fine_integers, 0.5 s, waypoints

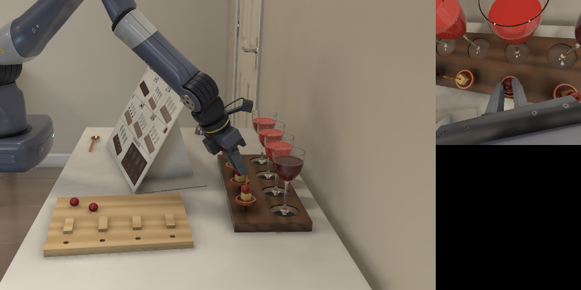R 664 -148 908, 47 20 -86, 40 -92 1, 18. Base. Camera 500 -1331 1348, 9 95 -31, 100 -8 3
66388,-14818,90750,-28768,-6025,-7832,1762,0,0,0

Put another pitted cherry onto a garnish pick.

66300,-14809,90656,-28733,-6040,-7817,3462,15,-48,0
